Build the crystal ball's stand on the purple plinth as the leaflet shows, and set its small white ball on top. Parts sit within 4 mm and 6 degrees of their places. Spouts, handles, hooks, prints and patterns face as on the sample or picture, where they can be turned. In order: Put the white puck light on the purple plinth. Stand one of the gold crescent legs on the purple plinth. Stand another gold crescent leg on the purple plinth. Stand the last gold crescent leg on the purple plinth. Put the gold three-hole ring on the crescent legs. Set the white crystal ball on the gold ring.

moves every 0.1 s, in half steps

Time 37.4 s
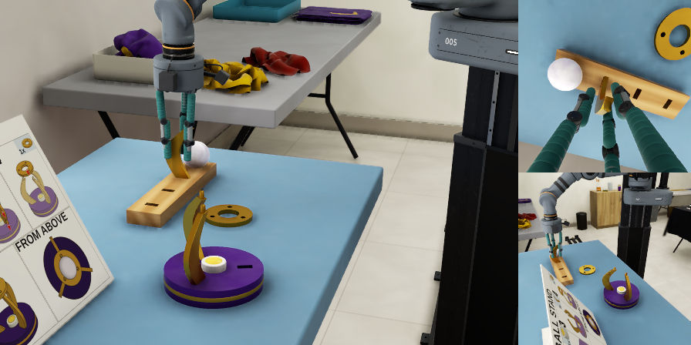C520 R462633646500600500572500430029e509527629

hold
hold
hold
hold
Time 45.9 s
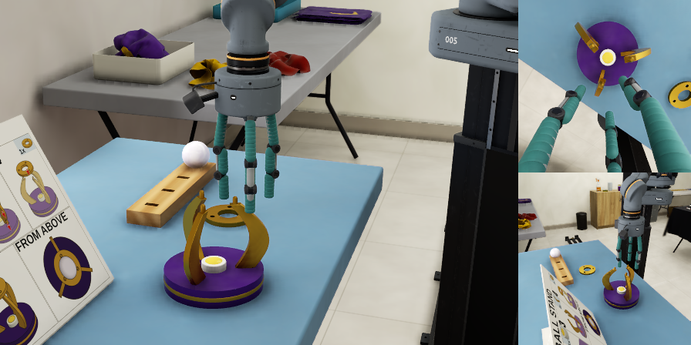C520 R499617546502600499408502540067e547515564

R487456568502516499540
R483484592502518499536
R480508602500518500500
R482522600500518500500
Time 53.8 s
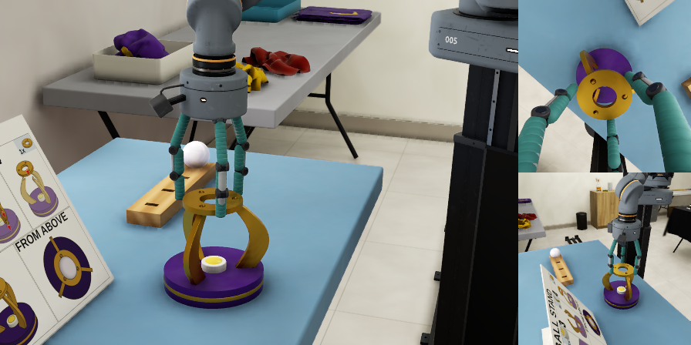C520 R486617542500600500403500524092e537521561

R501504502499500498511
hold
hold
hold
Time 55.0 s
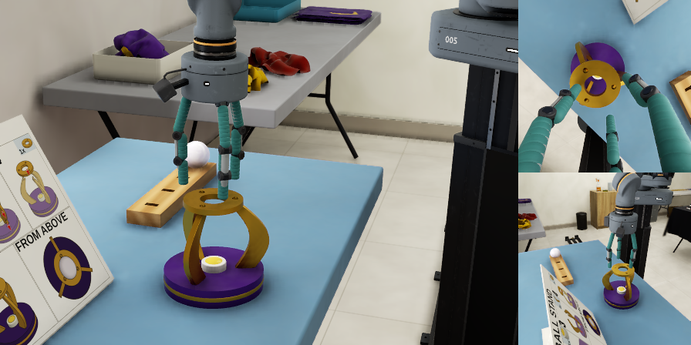C520 R486611547500600502401499517082e538515564

R494490591513466500500
R494496593513464500500
R494500593513466500500
R494502596514466499500
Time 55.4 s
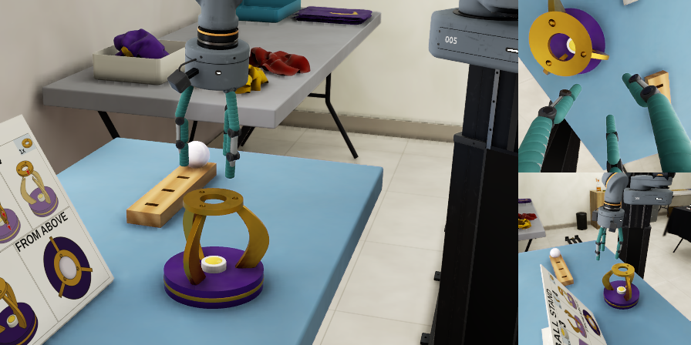C520 R485610569497599511401498487082e539510572

R494504596513466500500
R493506595513466500500
R493506595513464500500
R494508593513466500500
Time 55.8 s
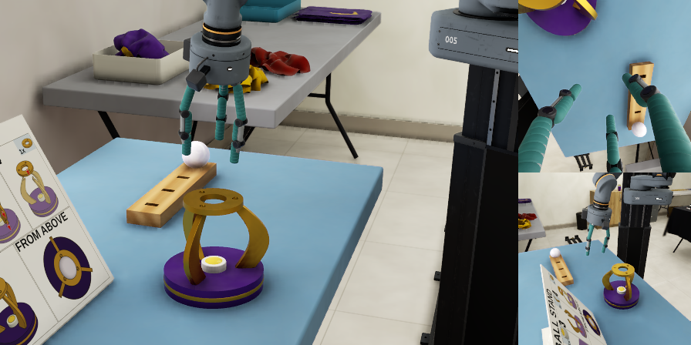C520 R483611590493598519408501460082e539507581

R493508595513466500500
R491510593513466500500e504502540
R491510593514466502500e508508542
R493512592514466502500
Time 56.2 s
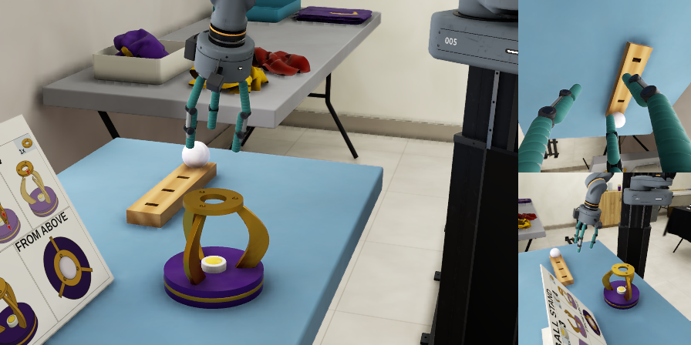C520 R481613611486596525422505438082e540507590

R491512593511466501500
R490516594513466500500
R489516593513466500500
R489518590511464501500
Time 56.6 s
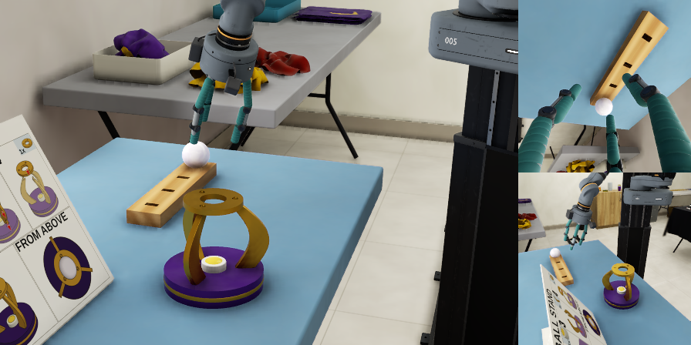C520 R479616631479593528441511420082e539509601

R490520591511464501500
R489522590513466500500
R488526585513468500500
R485532578511468501500
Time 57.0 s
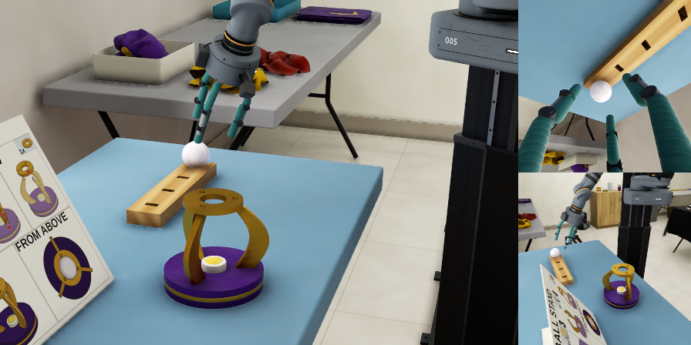C520 R477621651471591530465518408082e537512613

R485530562510474503500
R488526537507482502500
R492516516504490502500
hold
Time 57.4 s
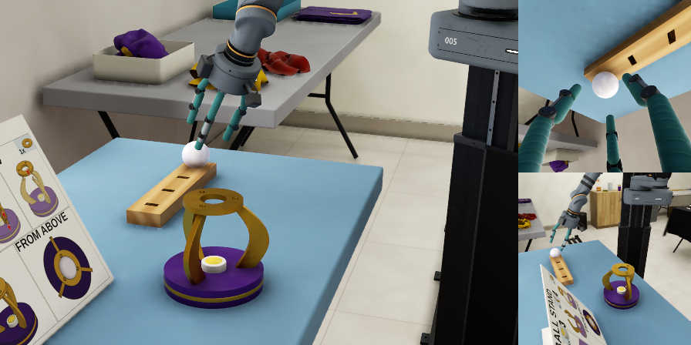C520 R475627660465589529479523405082e535517621

R500500500500500500500
hold
hold
R494514502
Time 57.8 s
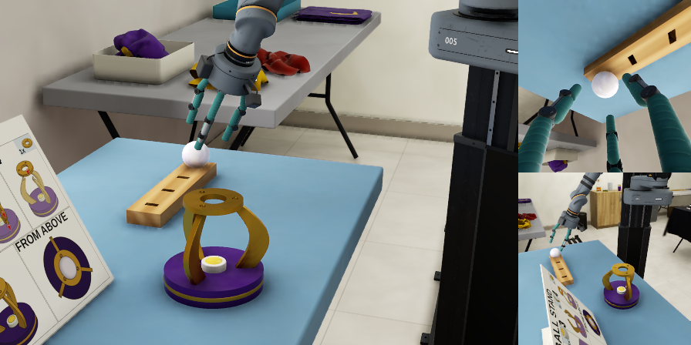C520 R474627660465589529479523405082e535517621

R489528506
R481544512
R479552516
R484544515
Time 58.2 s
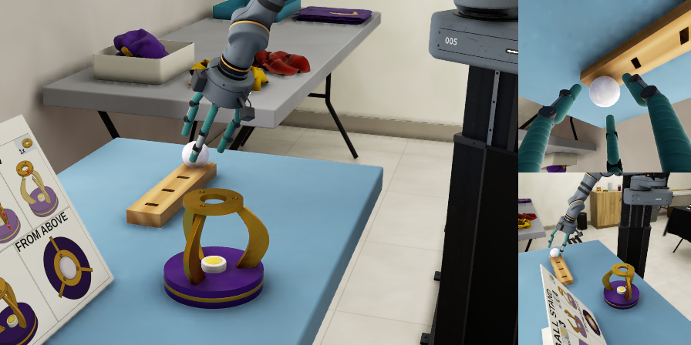C520 R471636663466589529479523405082e531525623

R489528509
R495512504
hold
hold
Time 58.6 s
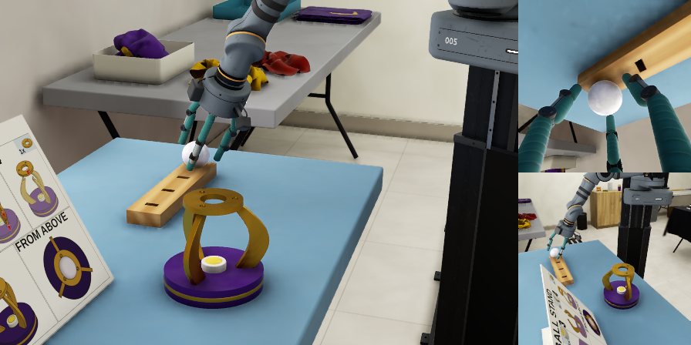C520 R470640664465589529479523405082e530529624

R500498500500500500469
hold
hold
hold
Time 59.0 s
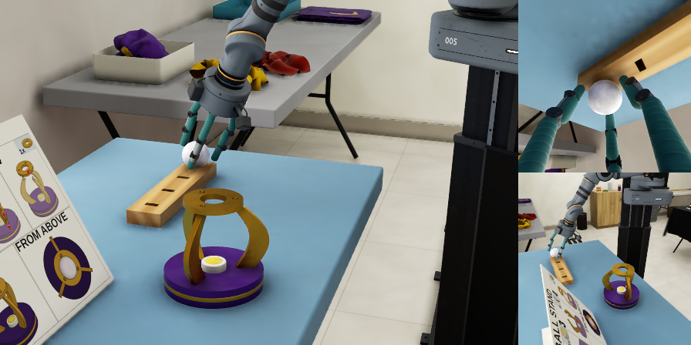C520 R470640664465589529479523405067e530529624

hold
hold
hold
hold
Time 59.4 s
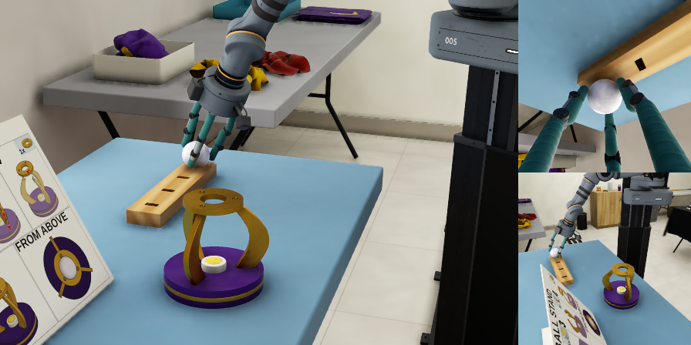C520 R470639664465589529479523405059e530529624

R502502499500500500490
hold
hold
hold
hold
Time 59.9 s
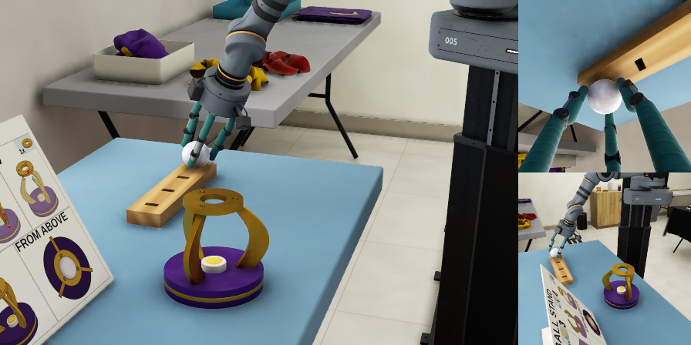C520 R470639664465589529479523405058e530529624

R500488497
R501472494500496500500
R500450474500488500500
R508440448500482500500
